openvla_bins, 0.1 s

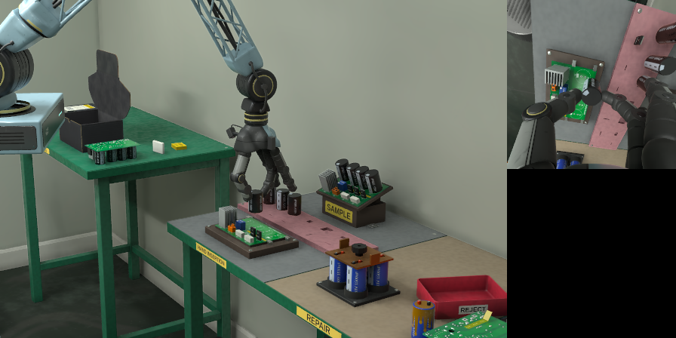R 6 55 2145, 0 96 27, 74 -18 64, 31, tips 0 -28 175, 30 100 175, 0 26 178, -30 102 174. Base. Camera 748, 0 -96 -27

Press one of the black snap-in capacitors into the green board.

124 128 127 127 109 123 27 128 128 128 128 128 128 128 128 128 128 128 128 128 128 128
